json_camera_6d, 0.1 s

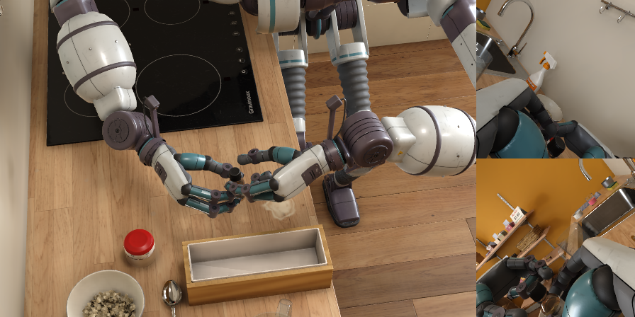R -9 55 1570, 98 16 14, -4 78 -63, 25, tips 22 33 153, 28 78 154, 6 79 154. L 4 28 1538, -87 -3 49, 35 -74 58, 29, tips 21 -24 153, 22 -92 154, 9 -54 92. Camera 1418, -2 -62 -78
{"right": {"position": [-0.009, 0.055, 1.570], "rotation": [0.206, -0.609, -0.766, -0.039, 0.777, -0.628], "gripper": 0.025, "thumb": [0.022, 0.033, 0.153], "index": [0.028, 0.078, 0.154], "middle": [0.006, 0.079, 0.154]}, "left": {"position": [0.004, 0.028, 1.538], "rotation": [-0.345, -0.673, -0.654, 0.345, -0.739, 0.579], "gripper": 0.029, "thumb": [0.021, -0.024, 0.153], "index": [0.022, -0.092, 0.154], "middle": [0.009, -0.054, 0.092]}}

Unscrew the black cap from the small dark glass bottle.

{"right": {"position": [-0.009, 0.055, 1.570], "rotation": [0.206, -0.609, -0.766, -0.039, 0.777, -0.628], "gripper": 0.010, "thumb": [0.023, 0.058, 0.146], "index": [0.029, 0.063, 0.149], "middle": [0.006, 0.069, 0.150]}, "left": {"position": [0.003, 0.031, 1.536], "rotation": [-0.345, -0.673, -0.654, 0.345, -0.739, 0.579], "gripper": 0.022, "thumb": [0.021, -0.029, 0.153], "index": [0.023, -0.088, 0.154], "middle": [0.009, -0.054, 0.093]}}
